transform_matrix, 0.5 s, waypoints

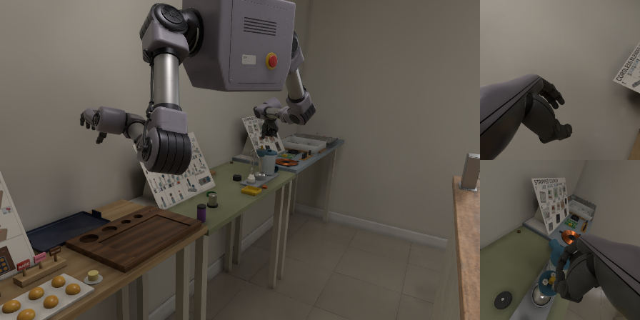R 491 -646 1013, 21 17 -96, 42 -91 -7, 0, tips 15 40 108, 21 50 110, 5 44 70, -11 40 62, -27 38 56. L 370 280 1144, 67 -2 -74, -72 22 -66, 40, tips 15 -19 124, 23 -74 125, 5 -75 125, -13 -75 122, -34 -75 109. Base. Camera -819 724 1393, 71 -66 -26, -67 -74 6
right matrix: 0.885 0.415 0.210 0.491 0.385 -0.907 0.172 -0.646 0.262 -0.071 -0.962 1.013; gripper: 0.000; thumb: 0.015 0.040 0.108; index: 0.021 0.050 0.110; middle: 0.005 0.044 0.070; ring: -0.011 0.040 0.062; little: -0.027 0.038 0.056
left matrix: -0.174 -0.722 0.670 0.370 -0.976 0.219 -0.018 0.280 -0.134 -0.656 -0.742 1.144; gripper: 0.040; thumb: 0.015 -0.019 0.124; index: 0.023 -0.074 0.125; middle: 0.005 -0.075 0.125; ring: -0.013 -0.075 0.122; little: -0.034 -0.075 0.109
base: 0.000 0.000 0.000

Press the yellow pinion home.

right matrix: 0.898 0.441 -0.001 0.491 0.441 -0.898 -0.001 -0.645 -0.001 0.000 -1.000 0.990; thumb: 0.016 0.042 0.107; index: 0.021 0.047 0.108; middle: 0.005 0.044 0.069; ring: -0.011 0.041 0.061; little: -0.027 0.039 0.055
left matrix: -0.175 -0.722 0.669 0.370 -0.976 0.219 -0.019 0.280 -0.133 -0.656 -0.743 1.144; middle: 0.005 -0.074 0.125; ring: -0.014 -0.075 0.122; little: -0.034 -0.075 0.110
